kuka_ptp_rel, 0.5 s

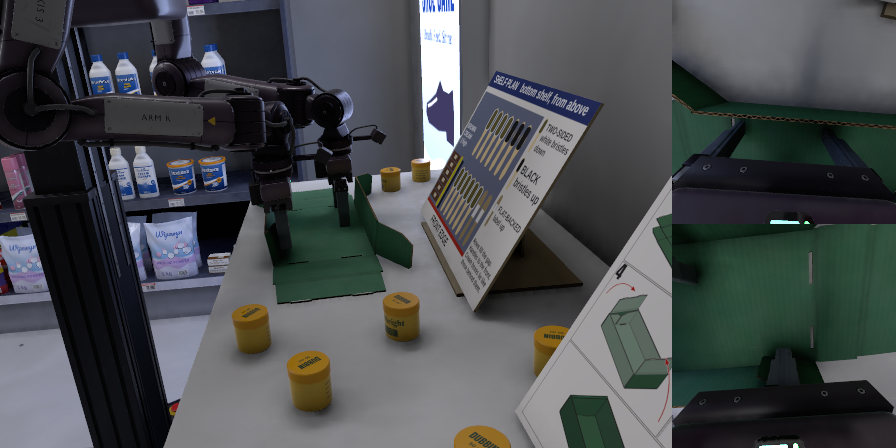R joints -19 20 -28 107 -34 -78 63, 272 -107 27, 4 0 -100, 5 -100 0, 0. L joints -5 2 -28 88 4 -83 26, 378 66 15, 0 0 -100, 5 -100 0, 110. Torso joints 866. Base. Camera 354 -1036 389, 1 94 -34, 100 -4 -8

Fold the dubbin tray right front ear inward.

R: PTP_REL {A1 -4.32, A2 7.01, A3 7.98, A4 11.33, A5 -3.55, A6 4.10, A7 1.91}
R: GRIP(0.4)
L: PTP_REL {A1 -0.04, A2 0.04, A3 -0.02, A4 0.28, A5 0.01, A6 -0.23, A7 0.01}
L: GRIP(110.0)
SET_torso({t1 -1.4})
